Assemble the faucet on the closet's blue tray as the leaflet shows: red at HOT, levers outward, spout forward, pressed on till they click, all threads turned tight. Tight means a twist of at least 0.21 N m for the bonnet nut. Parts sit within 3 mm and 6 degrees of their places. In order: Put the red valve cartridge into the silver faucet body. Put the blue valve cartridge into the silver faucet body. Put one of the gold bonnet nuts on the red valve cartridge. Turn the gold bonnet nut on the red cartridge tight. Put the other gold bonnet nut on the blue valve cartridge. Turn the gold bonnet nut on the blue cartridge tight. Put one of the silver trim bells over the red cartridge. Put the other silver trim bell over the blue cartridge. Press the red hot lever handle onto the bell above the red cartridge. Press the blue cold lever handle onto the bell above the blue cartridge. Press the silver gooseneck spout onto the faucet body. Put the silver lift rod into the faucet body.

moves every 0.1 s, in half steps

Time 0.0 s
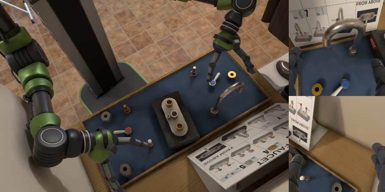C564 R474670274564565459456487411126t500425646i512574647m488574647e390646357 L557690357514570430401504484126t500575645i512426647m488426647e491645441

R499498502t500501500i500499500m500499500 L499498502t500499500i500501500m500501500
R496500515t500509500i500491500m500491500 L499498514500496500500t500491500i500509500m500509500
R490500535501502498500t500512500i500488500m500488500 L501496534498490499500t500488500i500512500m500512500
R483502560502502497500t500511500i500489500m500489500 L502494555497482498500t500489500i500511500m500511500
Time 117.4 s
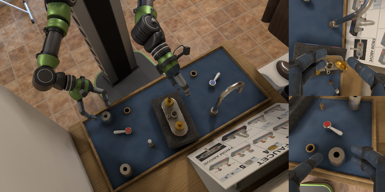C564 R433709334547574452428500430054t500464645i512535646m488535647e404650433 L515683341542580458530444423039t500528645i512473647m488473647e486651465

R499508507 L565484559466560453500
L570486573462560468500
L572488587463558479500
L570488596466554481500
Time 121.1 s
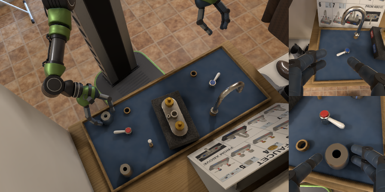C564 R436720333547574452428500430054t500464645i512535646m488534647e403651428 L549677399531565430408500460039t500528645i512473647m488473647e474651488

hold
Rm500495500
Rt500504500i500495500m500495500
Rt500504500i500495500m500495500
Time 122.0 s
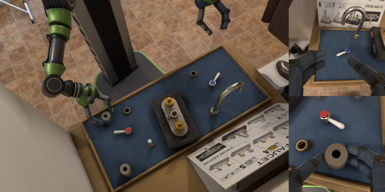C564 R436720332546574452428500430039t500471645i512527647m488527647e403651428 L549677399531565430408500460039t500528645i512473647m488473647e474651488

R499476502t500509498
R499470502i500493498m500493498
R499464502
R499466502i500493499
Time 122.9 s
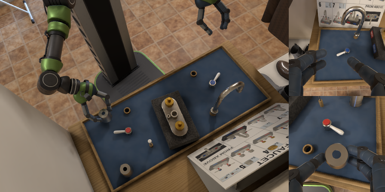C564 R436713332546574452428500430037t500472645i512526646m488526646e403650430 L549677399531565430408500460039t500528645i512473647m488473647e474651488

R529484495
R561468487
R597448477500498500500
R621436473
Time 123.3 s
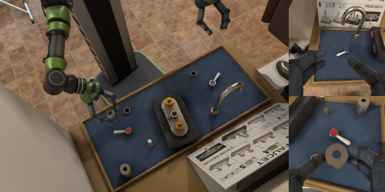C564 R446708330546575452429499430037t500472645i512526646m488526646e400650429 L549677399531565430408500460039t500528645i512473647m488473647e474651488

R634428468500494500500
R642424469502490501500
R643424467502488501500
R646424467503484502500
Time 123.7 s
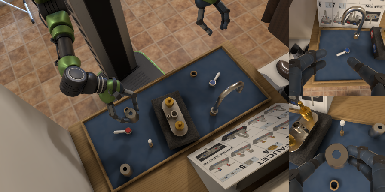C564 R468696325547576455432499427037t500472645i512526646m488526646e398652419 L549677399531565430408500460039t500528645i512473647m488473647e474651488

R646428467503482502500
R648434467502482504500
R651448466502484504500
R650462468500486503500
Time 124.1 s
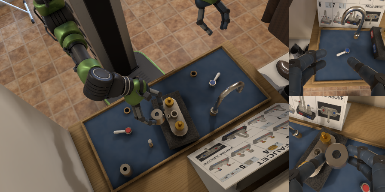C564 R493687319549578461439498421037t500472645i512526646m488526646e407652402 L549677399531565430408500460039t500528645i512473647m488473647e474651488

R628488473502490501500
R597508480500494500500
R557516489
hold
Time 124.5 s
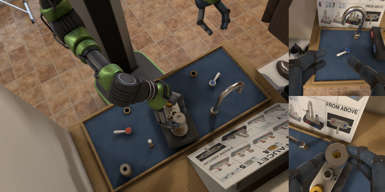C564 R508688315550578463442498419037t500472645i512526646m488526646e417649391 L549677399531565430408500460039t500528645i512473647m488473647e474651488

hold
hold
hold
hold
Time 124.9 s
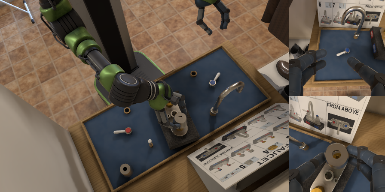C564 R509688315550578463442498419037t500472645i512526646m488526646e417649390 L549677399531565430408500460039t500528645i512473647m488473647e474651488

R499506502
R499514502
R496518502
R496520502
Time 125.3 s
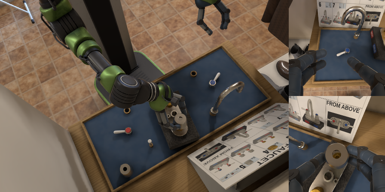C564 R509690315550578463442498419037t500472645i512526646m488526646e417649390 L549677399531565430408500460039t500528645i512473647m488473647e474651488

R496526502
R499536502
R499542502
R499544502
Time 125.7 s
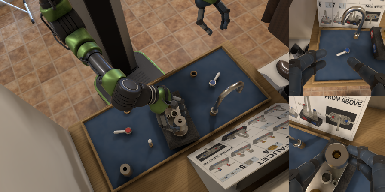C564 R509696315550578463442498419037t500472645i512526646m488526646e417649390 L549677399531565430408500460039t500528645i512473647m488473647e474651488

R499542502
R499538502
R499532502
R498528503
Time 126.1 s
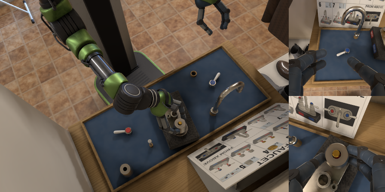C564 R509702315550578463442498419037t500472645i512526646m488526646e418649390 L549677399531565430408500460039t500528645i512473647m488473647e474651488

R498524503
R499520502
R499512502
hold
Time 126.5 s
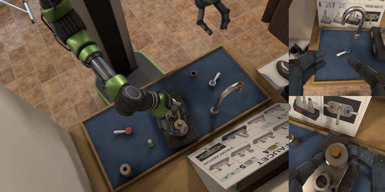C564 R509706315550578463442498419037t500472645i512526646m488526646e418648389 L549677399531565430408500460039t500528645i512473647m488473647e474651488

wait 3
Rt500506499i500494499m500496500
Rt500502500i500498500m500498500
Rt500499500i500501500m500501500
Rt500498500i500502500m500502500
Rt500497500i500503500m500503500
Rt500496500i500504500m500504500
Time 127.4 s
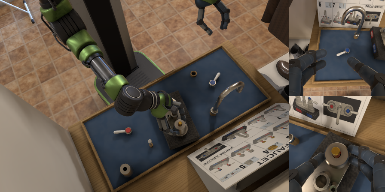C564 R509706315550578463442498419043t500469645i512529647m488529647e418648389 L549677399531565430408500460039t500528645i512473647m488473647e474651488

Ri500504500m500504500
Rm500504500
hold
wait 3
R499496502
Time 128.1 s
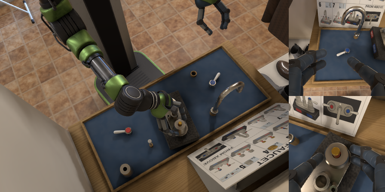C564 R509706315550578463442498419049t500467645i512532647m488533647e418648389 L549677399531565430408500460039t500528645i512473647m488473647e474651488

R498490503
R493482505
R491470508
R488460509
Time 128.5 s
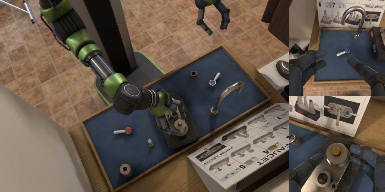C564 R508703316550578463442498419049t500467645i512532647m488533647e417649390 L549677399531565430408500460039t500528645i512473647m488473647e474651488

R488454509
R488456509
R491468508
hold
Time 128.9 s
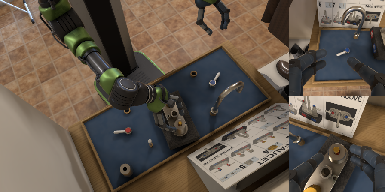C564 R506697317550578462442498419049t500467645i512532647m488533647e415649392 L549677399531565430408500460039t500528645i512473647m488473647e474651488

hold
hold
hold
R477480487500510500500t500497500i500503500m500502500
R452466470498520499500
